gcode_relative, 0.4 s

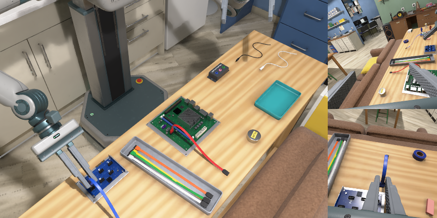R 598 -596 97, 78 0 -62, 0 -100 0, 13. L 630 40 328, 52 -80 -31, -85 -46 -23, 128. Camera 977 -720 832, -43 47 -77, 73 68 2

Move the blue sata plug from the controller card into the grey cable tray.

T1 G91 G1 X71.3 Y-13.3 Z55.9 A0.0 B0.0 C0.0 S0.0
